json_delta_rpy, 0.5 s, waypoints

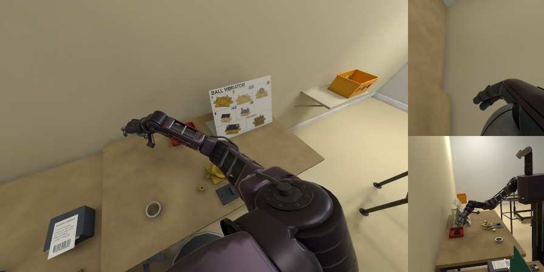R 631 -23 176, 44 4 -90, 56 77 31, 74, tips 12 -4 104, 20 82 105, 5 82 106, -8 34 55, -18 33 50. Base. Head -34 49. Camera 116 -46 642, 54 -37 -75, -56 -83 0

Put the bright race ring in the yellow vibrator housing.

{"arm": {"position": {"x": -146.9, "y": 147.9, "z": 28.1}, "rotation": {"roll": 19.8, "pitch": -9.5, "yaw": 32.4}, "thumb": {"thumb_x": -0.1, "thumb_y": 0.1, "thumb_z": 0.0}, "middle": {"middle_x": 0.0, "middle_y": 0.1, "middle_z": 0.0}, "little": {"little_x": 0.5, "little_y": -0.2, "little_z": -0.4}}, "base": {"forward": 0.0, "left": -0.2, "turn_left": 0.0}, "head": {"pan": 0.2, "tilt": 0.0}}
